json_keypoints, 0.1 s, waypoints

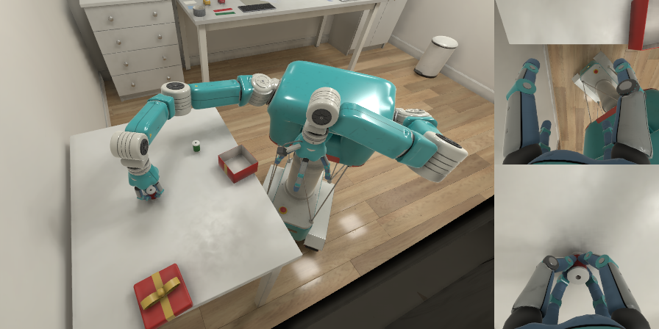R 591 -454 766, -1 -1 -100, 0 100 -1, 12, tips 0 -9 123, 12 0 123, 0 16 123, -13 0 123. L 418 -36 888, 0 0 -100, 0 -100 0, 126, tips 0 73 123, 73 0 123, 0 -73 123, -73 0 123. Camera 903 -53 1432, -62 -19 -77, -35 94 5
{"right": {"points": [592.9, -452.4, 885.9, 591.5, -469.6, 766.1, 591.4, -437.9, 765.7], "thumb": [0.0, -9.1, 122.8], "index": [11.6, 0.0, 122.5], "middle": [0.0, 16.0, 123.1], "ring": [-12.9, 0.0, 122.7]}, "left": {"points": [418.2, -35.6, 1007.7, 417.8, -108.7, 887.8, 417.9, 37.4, 887.7], "thumb": [0.0, 72.7, 123.1], "index": [72.8, 0.0, 123.1], "middle": [0.0, -72.8, 123.1], "ring": [-72.8, 0.0, 123.1]}}

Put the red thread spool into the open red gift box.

{"right": {"points": [593.5, -452.5, 885.9, 591.5, -463.8, 766.1, 591.3, -443.8, 765.9], "thumb": [0.0, -1.0, 118.2], "index": [1.4, 0.0, 116.8], "middle": [0.0, 2.8, 117.2], "ring": [-1.4, 0.0, 116.4]}, "left": {"points": [418.0, -35.6, 1008.3, 417.9, -108.6, 888.3, 417.9, 37.5, 888.4]}}
